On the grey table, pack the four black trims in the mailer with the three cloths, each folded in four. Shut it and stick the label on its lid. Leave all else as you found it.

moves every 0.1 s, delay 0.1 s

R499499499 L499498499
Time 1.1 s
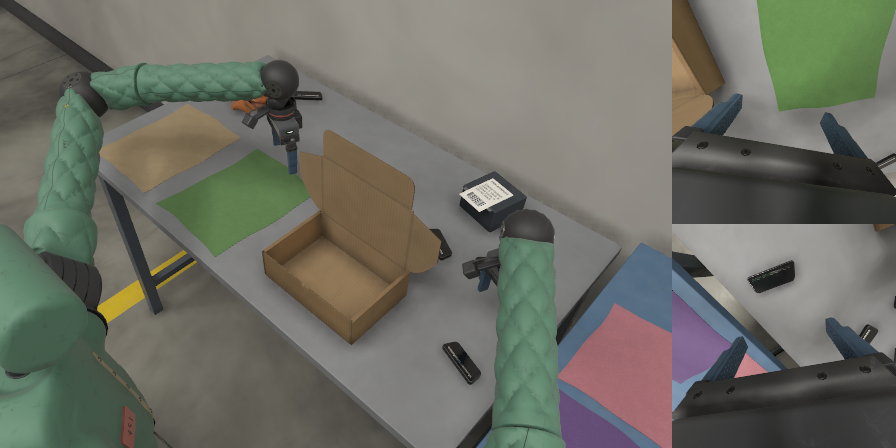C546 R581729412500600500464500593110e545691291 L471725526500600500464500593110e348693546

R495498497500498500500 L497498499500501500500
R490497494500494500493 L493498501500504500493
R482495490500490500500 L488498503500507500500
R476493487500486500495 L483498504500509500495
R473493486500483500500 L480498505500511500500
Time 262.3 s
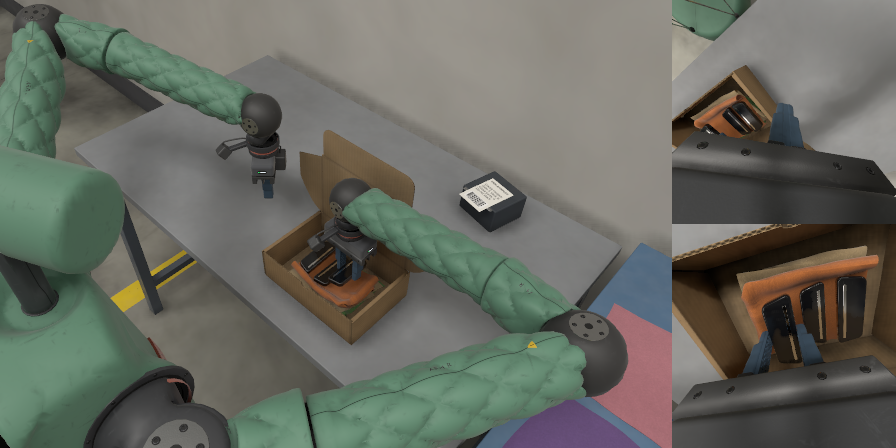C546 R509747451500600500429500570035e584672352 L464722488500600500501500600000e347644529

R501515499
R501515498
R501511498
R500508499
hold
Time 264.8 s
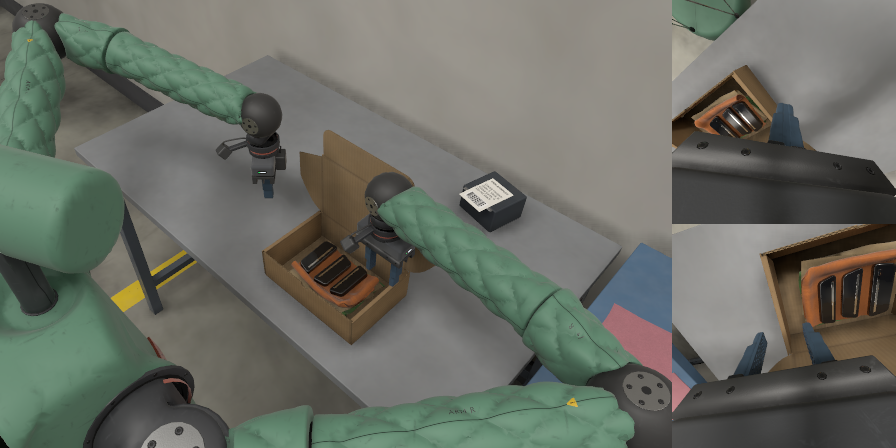C546 R529726430500600500429500571051e589661320 L464722488500600500501500600000e347644529

R533495469500502500500e500503458
R534495470500502500504e499503458
R535496471500503500500
R535498474500503500500
R538499477499505500500
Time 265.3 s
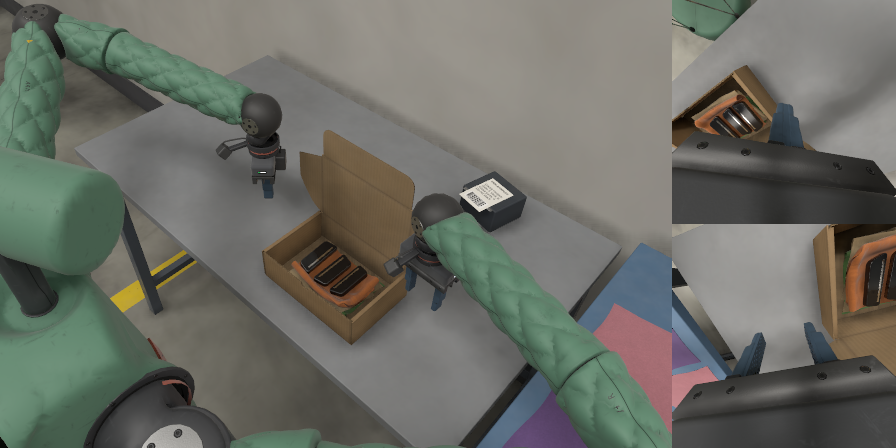C546 R548725415500600501433499574055e588663294 L464721488500600500501500600000e347644529

R539499483499507500500
R541500492500508500500e498503486
R543501501500509499500e500501496
R543502508500509499500e501500507
R541504514500509499500
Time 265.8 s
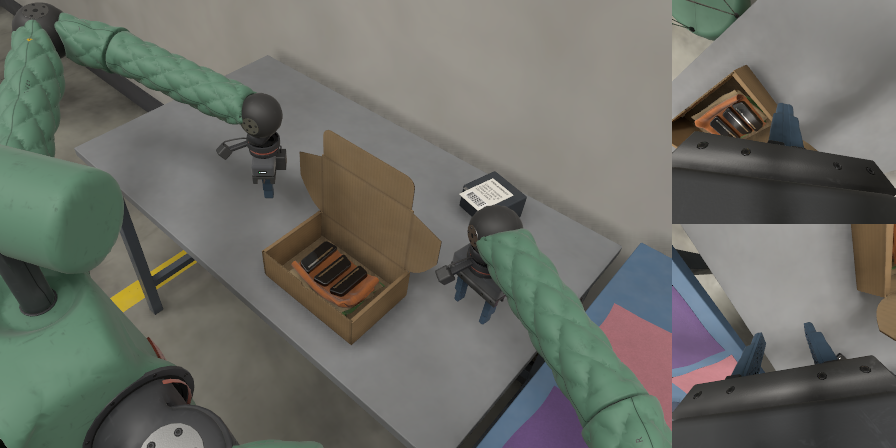C546 R572726412500600500445500583055e586664286 L464722487500600500501500600000e347644529

R538503520500510499500
R533504525500511500500
R527506531500512500500
R522507536501513499500e505500541
R517508540501514499500
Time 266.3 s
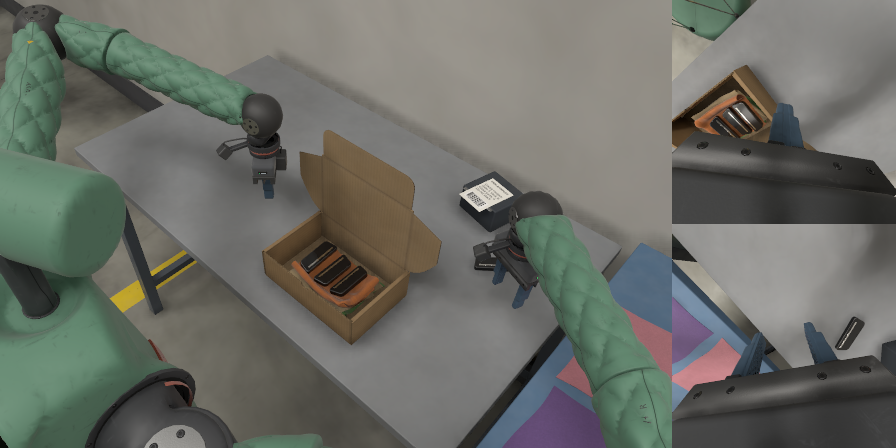C546 R590730427500600500464500593055e589665300 L464721488500600500501500600000e347644529

R513509541500513499500
R510511541500513499500
R509511542501513499500
R507513541501512500500e498508549
R506515540500512500500e496509549
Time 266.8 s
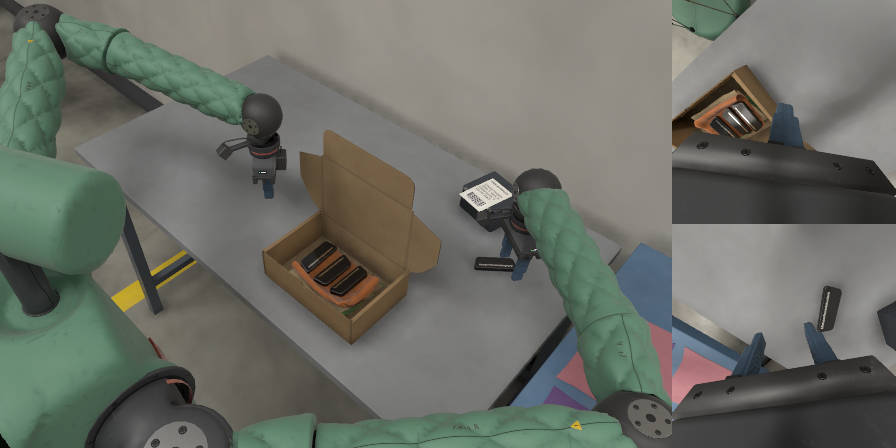C546 R596736448500600500486500599055e589667319 L464722488500600500501500600000e347644529

R504519539500512499500e495512549
R501522535501510499500e494515545 Le504503502
R499518527501507499500
R498515519500505500500
R499505510501503500500
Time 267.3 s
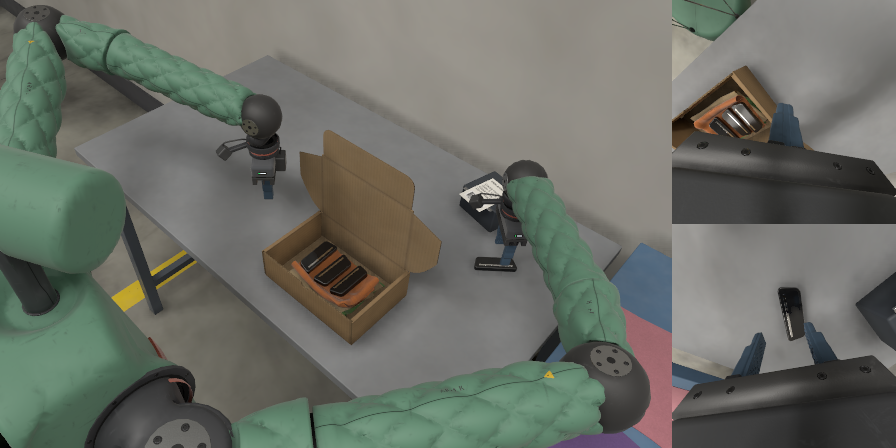C546 R598747468500600500505500600055e586672342 L464722488500600500501500600000e346644529

hold
hold
hold
R500503500
R500508501
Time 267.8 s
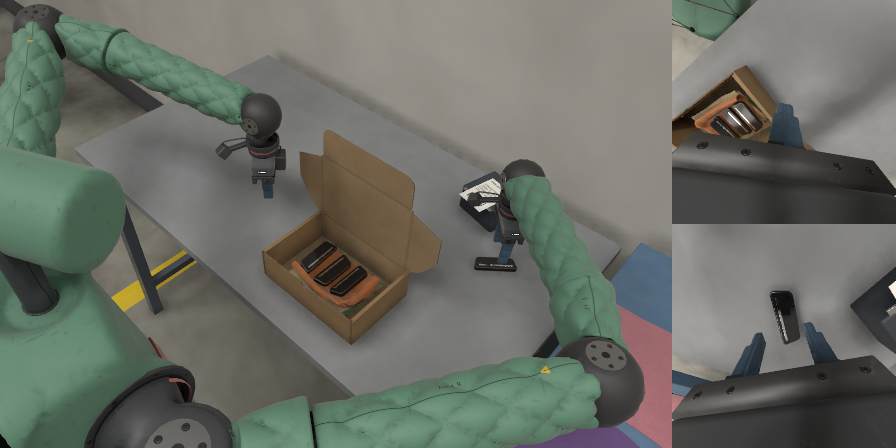C546 R597748468500600500506500600055e586673342 L464721488500600500501500600000e346644529

R500514501
R500518501
R499520500
R499519499500500499500e497510511
R500515499
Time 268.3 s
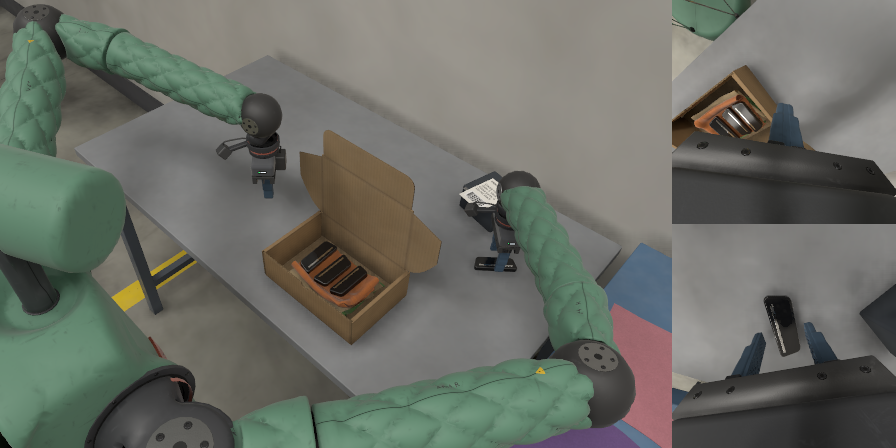C546 R597759469500600500506500600055e586678345 L464722488500600500501500600000e346644529

R500509499
R500504499
hold
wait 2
R499499498500500500495
hold
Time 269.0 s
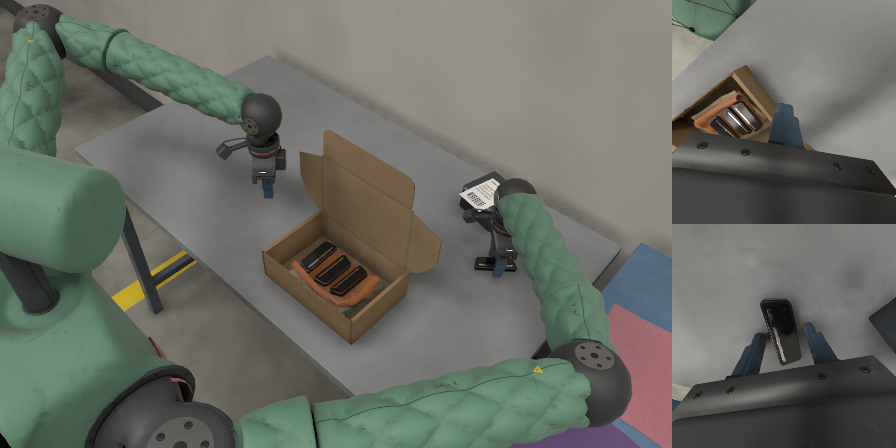C546 R598762469501600500506500600055e586679345 L464721488500600500501500600000e346644529

R500499499
R500498499500500500495
hold
R500498499500500500495
hold
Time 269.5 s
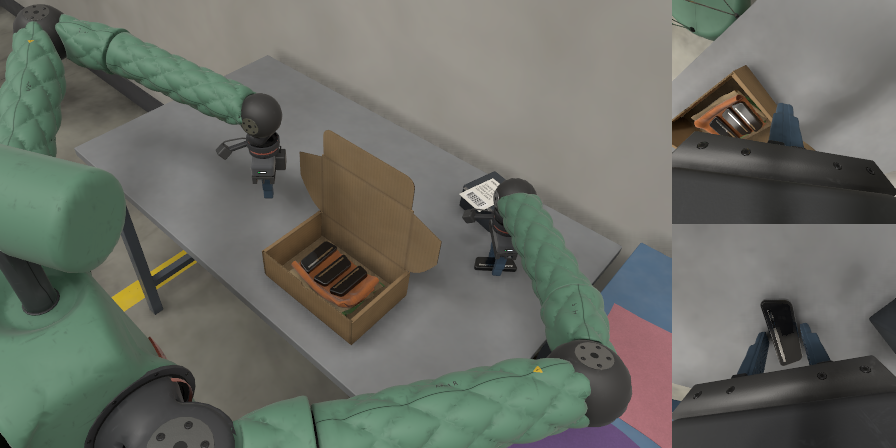C546 R597762469501600500506500600045e586679345 L464722488500600500501500600000e346644529

R500499499500500500495
hold
R499499498500500500495
hold
R500499499
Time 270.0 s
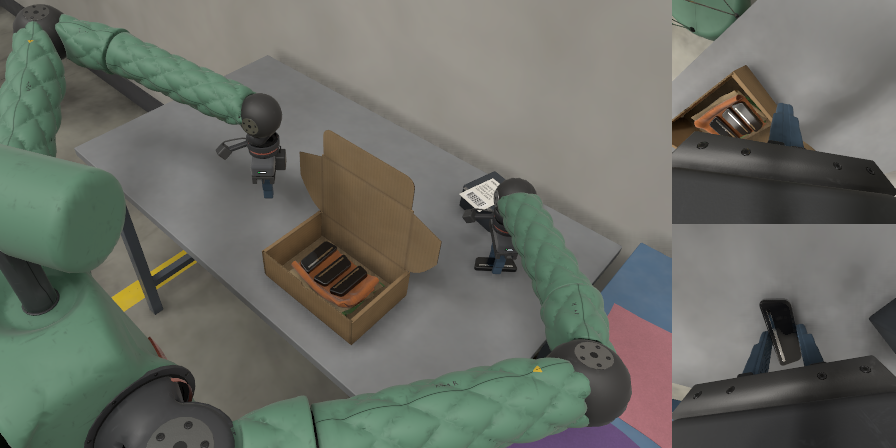C546 R597762469501600500506500600035e586679345 L464721488500600500501500600000e346644529

hold
hold
hold
R499490498
R499479496
R499468491501498501500
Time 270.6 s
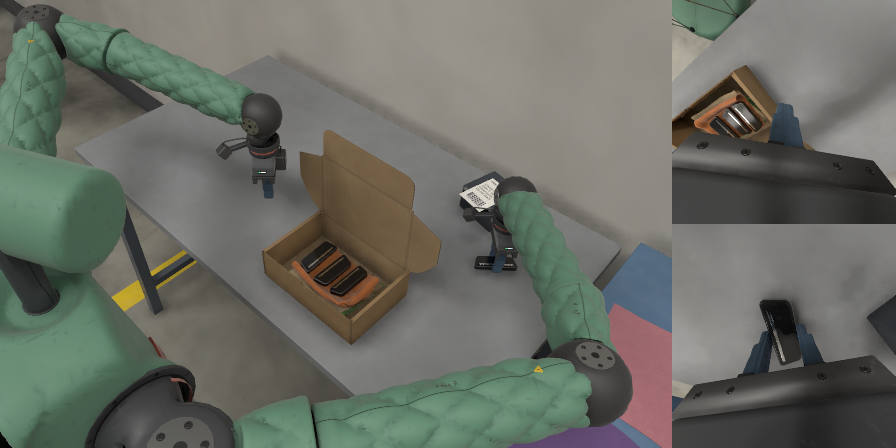C546 R597758469501600500506500600035e586678344 L464722488500600500501500600000e346644529

R499462485501496501500e503487489
R500462477500494500500e503483486
R500467471499492500500
R500471467500492501500
R499474465500492501500
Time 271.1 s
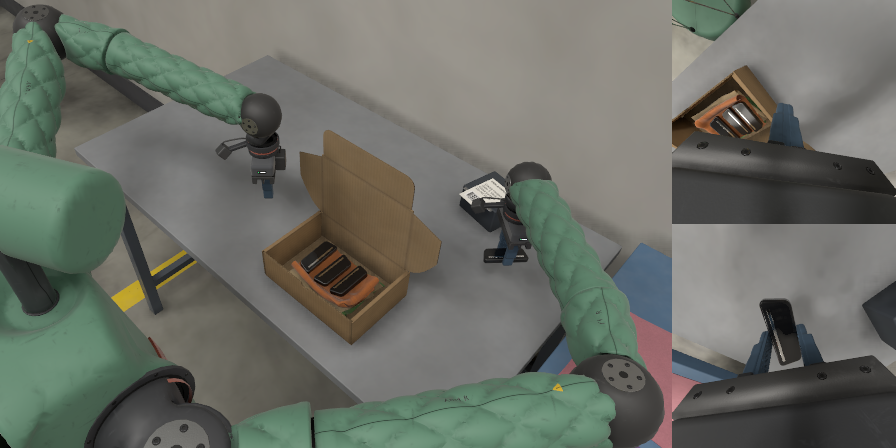C546 R597740456500600501494499600035e588669330 L464721488500600500501500600000e346644529

R495477462500491500500
R491481462500490500500
R489484461500490500500e500494470
R487487460499489500500 Le506501501
R484488461499489501500
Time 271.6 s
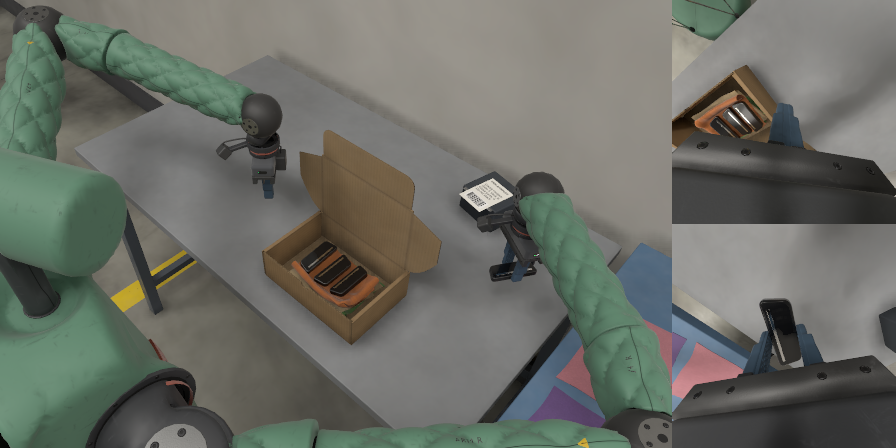C546 R593730435501600501475500597035e589664308 L464722488500600500501500600000e346645529

R481489463500489501500
R478493462500489500500
R476492465500489500500
R471493469499489500500
R466493474499489500500
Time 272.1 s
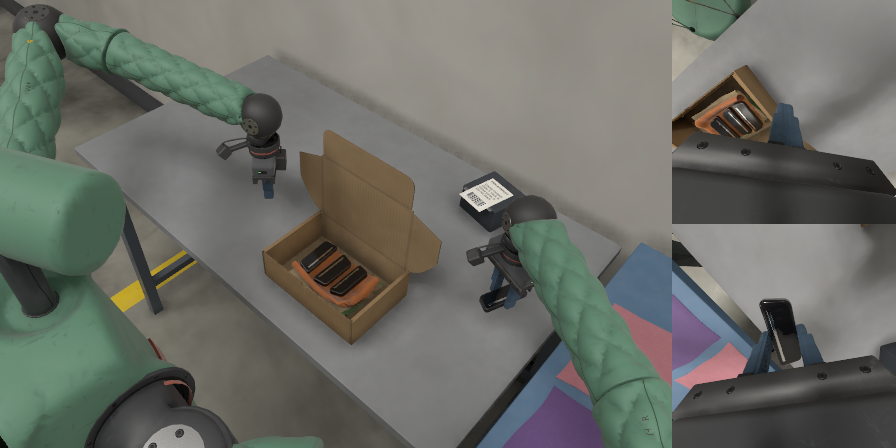C546 R582727417500600501457499590035e587664292 L464721488500600500501500600000e346644529

R463494480500490501500
R460495485500491501500e499498494
R458495490500491500500
R457495496499491500500
R460498506499491501500
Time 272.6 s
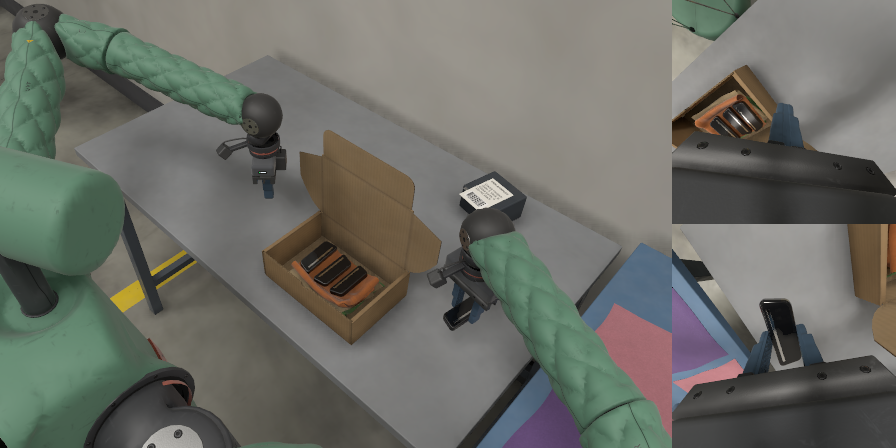C546 R559724408500600501440500580035e586664285 L464721487500600500501500600000e347644529

R461499516500492501500
R463499523500494500500e506496541
R466500526500496500500e505496545
R467500527500497500500e504499546
R467501527501497500500e502498546
